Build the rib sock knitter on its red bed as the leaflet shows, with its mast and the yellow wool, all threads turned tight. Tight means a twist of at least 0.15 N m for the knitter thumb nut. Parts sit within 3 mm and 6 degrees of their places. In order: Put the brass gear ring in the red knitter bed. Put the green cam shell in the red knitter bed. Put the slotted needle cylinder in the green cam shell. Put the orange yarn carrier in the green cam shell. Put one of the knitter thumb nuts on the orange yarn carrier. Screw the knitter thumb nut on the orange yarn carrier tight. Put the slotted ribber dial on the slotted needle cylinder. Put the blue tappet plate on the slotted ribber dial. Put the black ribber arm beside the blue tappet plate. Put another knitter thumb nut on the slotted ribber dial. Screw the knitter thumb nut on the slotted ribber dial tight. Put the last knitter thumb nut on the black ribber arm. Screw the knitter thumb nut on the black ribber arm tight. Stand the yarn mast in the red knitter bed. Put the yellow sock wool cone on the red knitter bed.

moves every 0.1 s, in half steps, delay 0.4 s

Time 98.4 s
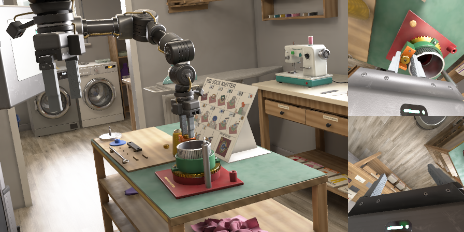C513 R448535456500600500507500600110e389448445 L501605633500600500566500425029e471507677

L502502497500508500500
L502502497500544500500
L503504495500584500500
L504504493500608500500e506474483
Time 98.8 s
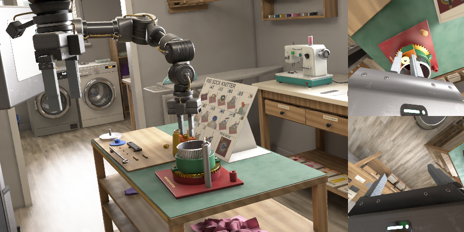C513 R448535456500600500507500600110e389448445 L501605634500600500594500465022e470510679

L502504492500614500500
L501504494500616500500
L500504493500614500500
L499504495500612500500
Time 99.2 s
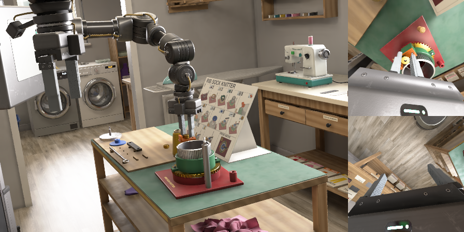C513 R448535456500600500507500600110e389448445 L501605634500600500581500441022e470509678

L496504495500606500510
L497502498500570500507
hold
L500500500500506500500
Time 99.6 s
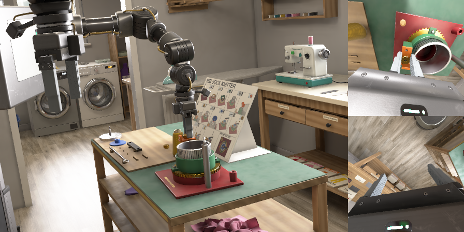C513 R448535455500600500507500600110e389448445 L502605633500600500515500401022e472504675

L499500502500494500500
L501500503500456500500e500504504
L500498504500416500500
L500498504500394500500
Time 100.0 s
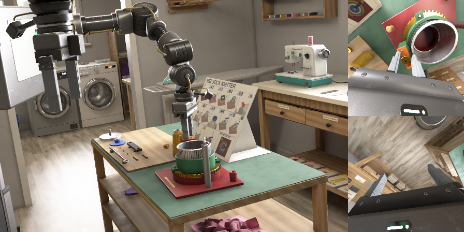C513 R448535455500600500507500600110e389448445 L502605632500600500465500406029e472501673

L499500506500392500500
L499500506500388500500
L499500506500390500500e493518515
L498500503500390500500
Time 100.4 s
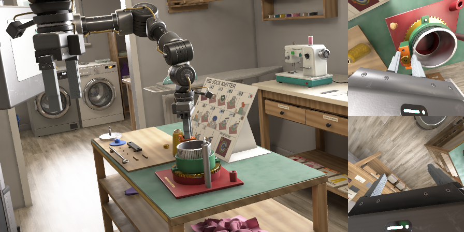C513 R448535455500600500507500600110e389448445 L502605632500600500494500400029e472502674

L496500502500398500471
L496500502500432500500
L497500501500472500500
hold
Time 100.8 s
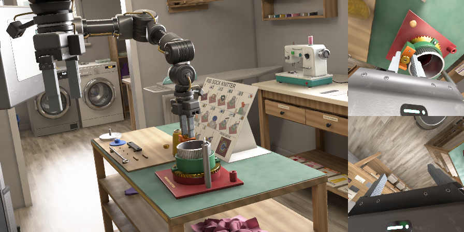C513 R448535456500600500507500600110e389448445 L501605633500600500566500425029e471507678

L501500498500508500500
L504500498500544500500
L505502496500584500500e505482487
L505502496500606500500
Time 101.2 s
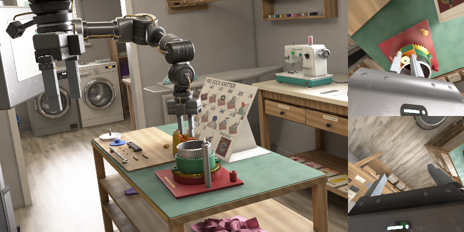C513 R448535456500600500507500600110e389448445 L500605634500600500594500465024e470510679

L503502495500610500500
L503502495500612500500
L501502494500612500500e508476484
L500502496500610500500
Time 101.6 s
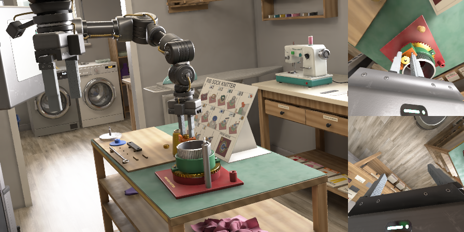C513 R448535456500600500507500600110e389448445 L501605634500600500580500440023e470509678

L498502496500602500500
L498502499500566500500
L499500502500528500500
hold
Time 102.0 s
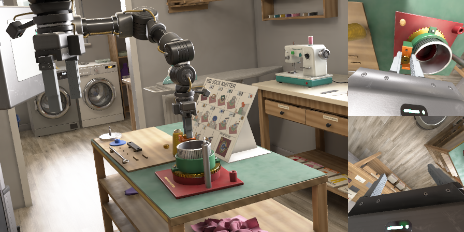C513 R448535455500600500507500600110e389448445 L502605632500600500513500401023e472504675

hold
L499500502500498500510
L500500500500500500505
hold
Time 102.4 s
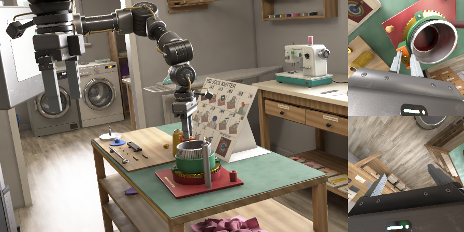C513 R448535455500600500507500600110e389448445 L502605632500600500465500406023e472501673

L500500500
L500500500500492500500
L501500503500462500500
Re500500500 L500498504500428500500e499508506
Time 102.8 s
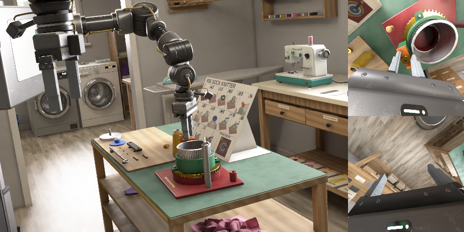C513 R448535456500600500507500600110e389448445 L501605632500600500465500406033e472501673

L500498504500410500500
L500498504500408500500
L499500506500406500500
L497500505500406500500
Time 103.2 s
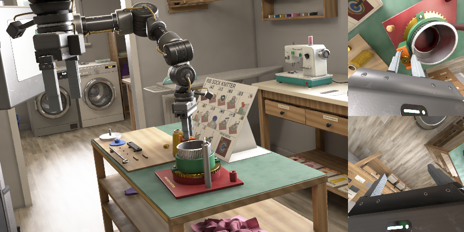C513 R448535455500600500507500600110e389448445 L502605632500600500474500403028e472502674

L498500503500406500500
L498500503500412500471
L498500503500444500500
L499500502500478500500
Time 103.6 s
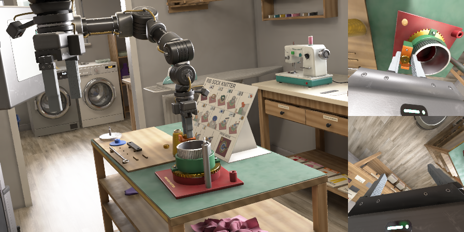C513 R448535456500600500507500600110e389448445 L501605633500600500538500407028e471505676

L499500497500496500500
L501502498500506500500
L502502497500538500500e502488492
L502502497500572500500
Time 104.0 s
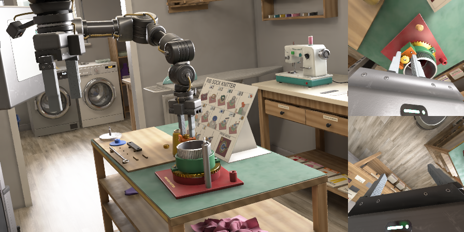C513 R448535456500600500507500600110e389448445 L501605634500600500582500443024e470509679

L503502495500592500500
L503502495500594500500
L501502494500594500500
L500502496500594500500e505478484
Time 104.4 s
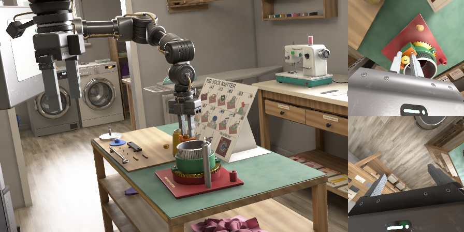C513 R448535456500600500507500600110e389448445 L501605634500600500577500437023e470508678

L500502496500596500500
L498502496500590500510
L498502499500556500505
L500502500500522500500
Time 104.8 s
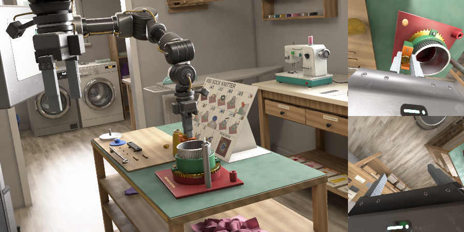C513 R448535456500600500507500600110e389448445 L502605633500600500523500403023e471505676

hold
L500500500500492500500
L499498502500456500500
L500498504500416500500
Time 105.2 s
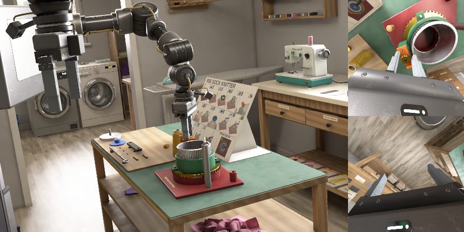C513 R448535455500600500507500600110e389448445 L501605632500600500466500406033e472501673

Re499500502 L500498507500394500500e496516514
L500500507500390500500
L499500506500390500500
L497500505500388500500
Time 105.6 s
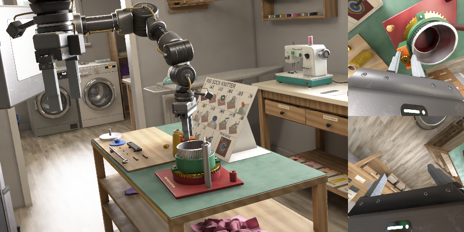C513 R448535456500600500507500600110e389448445 L502605632500600500476500403028e472502674

L495500504500388500500
L493500503500398500471
L496500502500434500500
hold
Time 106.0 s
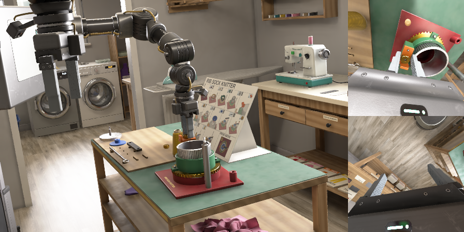C513 R448535456500600500507500600110e389448445 L502605633500600500558500419028e471507678

hold
L501500498500508500500e503494495
L502502497500544500500e507484488
L505502496500584500500
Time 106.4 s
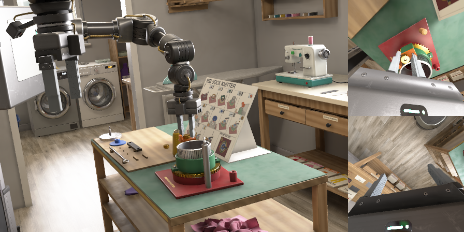C513 R448535456500600500507500600110e389448445 L501605634500600500593500463026e470511680

L503502495500606500500
L503502495500610500500
L501502494502610501500
L501502494500612500500
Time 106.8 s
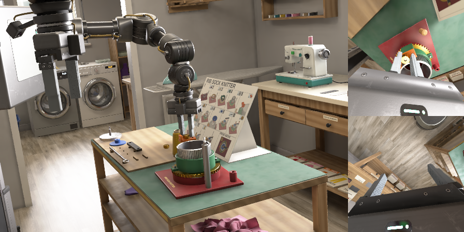C513 R448535456500600500507500600110e389448445 L501605634500600500589500454022e470509679

L499502495500612500500e504476481
L499502495500604500510
L499502497500566500507
L500500500500528500500
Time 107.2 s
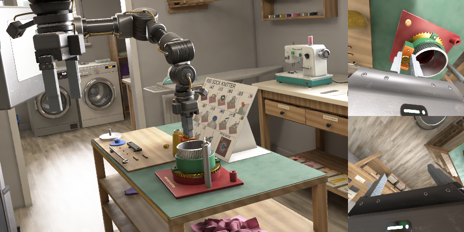C513 R448535456500600500507500600110e389448445 L502605633500600500533500406022e471505676

hold
L499500502500492500500
L501498503500454500500
L500498504500416500500
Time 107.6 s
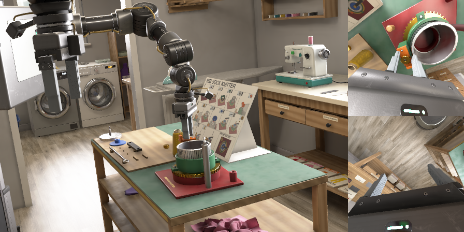C513 R448535455500600500507500600110e389448445 L502606632500600500467500406032e472501673

L499498506500394500500e497520517
L499500506500390500500
L499500506500388500500
L497502505500388500500
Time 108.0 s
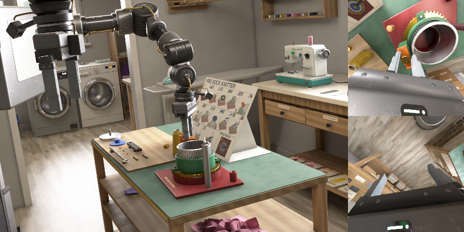C513 R448535456500600500507500600110e389448445 L502605632500600500476500403029e472502673

L498500503500390500500e496518511
L496500502500398500471
L496500502500432500500
hold
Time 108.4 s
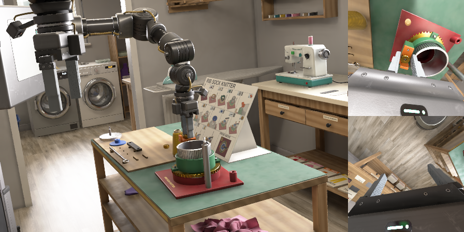C513 R448535456500600500507500600110e389448445 L501605633500600500550500413029e471506677

L501500498500496500500
L501500498500506500500
L502502497500532500500
L505502496500562500500
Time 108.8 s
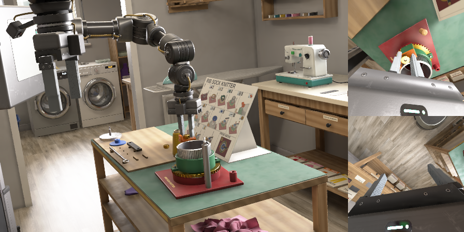C513 R448535456500600500507500600110e389448445 L501605634500600500593500463023e470510679

L503502495500578500500
L503502495500576500500
L502502497500548500500e502486492
L501502498500520500500
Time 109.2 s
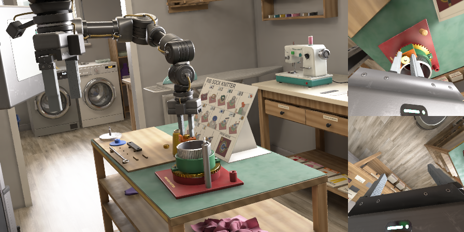C513 R448535456500600500507500600110e389448445 L501605634500600500588500452023e470509679

L500502500500504500500
hold
hold
L500502500500500500510
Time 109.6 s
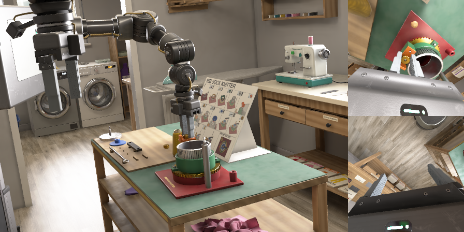C513 R448535456500600500507500600110e389448445 L501605633500600500561500421023e471507677

L500502500500500500506
hold
hold
hold
hold
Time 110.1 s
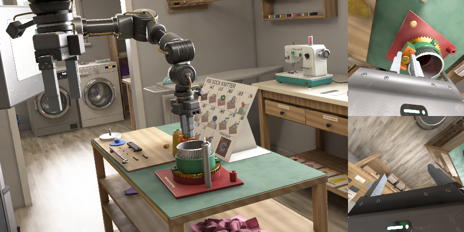C513 R448535456500600500507500600110e389448445 L501605633500600500560500420023e471507677

L497498501500476500500
L493498500500430500500
L492498502500396500500
L493500503500384500500
L493500503500382500500e496518511
